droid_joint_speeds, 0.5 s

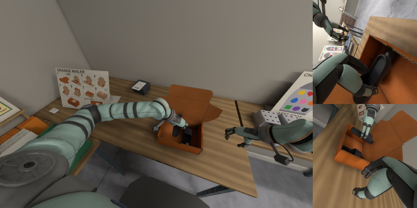R joints 119 69 -146 117 0 9 87, 419 -219 963, 0 0 -100, 47 88 0, 36, tips 13 15 104, 18 63 105, 3 64 105. L joints 53 44 -57 114 72 -65 -2, 439 31 935, 38 1 -93, -3 100 0, 33, tips 12 -9 105, 18 -54 106, 4 -56 105. Torso joints 294. Base. Camera 111 28 1425, 65 25 -72, 33 -94 -3

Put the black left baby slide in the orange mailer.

[0.00, 0.00, 0.00, 0.00, 0.00, 0.00, 0.00, 0.55, 0.000, 0.000, 0.000, 0.000, 0.000, 0.000, 0.000, 0.000, 0.000, -0.23, -0.12, -0.09, -0.20, -0.28, 0.24, -0.21, 0.77, 0.000, 0.000, 0.000, 0.000, 0.000, 0.000, 0.000, 0.000, 0.000, 0.000, 0.000, 0.000, 0.000]
